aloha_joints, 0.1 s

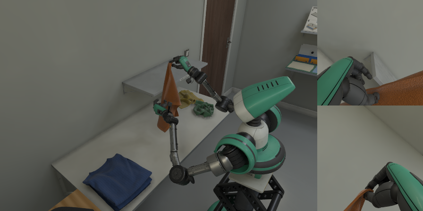R joints 82 14 -37 99 -13 -59 44, 626 -51 638, 97 5 -22, 22 1 98, 0, tips 15 38 125, 17 51 125, 7 45 63, -10 43 56, -22 42 51. L joints 55 33 -40 106 17 -37 127, 642 34 385, 46 -89 0, -89 -46 1, 20, tips 15 -22 125, 15 -72 125, 6 -43 75, -10 -40 66, -22 -39 60. Torso joints 260. Base. Camera -196 1052 1170, 55 -65 -53, -77 -64 -2
[0.956, 0.581, -0.700, 1.845, 0.301, -0.642, 2.213, 0.21, 0.015, -0.022, 0.125, 0.015, -0.072, 0.125, 0.006, -0.043, 0.075, -0.010, -0.040, 0.066, -0.022, -0.039, 0.060, 1.424, 0.239, -0.640, 1.734, -0.225, -1.032, 0.775, 0.00, 0.015, 0.038, 0.125, 0.017, 0.051, 0.125, 0.007, 0.045, 0.063, -0.010, 0.043, 0.056, -0.022, 0.042, 0.051, 0.260, 0.000, 0.000, 0.000]

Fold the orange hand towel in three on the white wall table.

[0.953, 0.583, -0.698, 1.853, 0.299, -0.648, 2.215, 0.15, 0.015, -0.028, 0.125, 0.015, -0.069, 0.126, 0.006, -0.043, 0.074, -0.010, -0.041, 0.065, -0.021, -0.039, 0.059, 1.424, 0.239, -0.640, 1.734, -0.226, -1.032, 0.776, 0.00, 0.018, 0.062, 0.115, 0.021, 0.027, 0.114, 0.007, 0.045, 0.063, -0.010, 0.042, 0.056, -0.021, 0.041, 0.051, 0.260, 0.000, 0.000, 0.000]
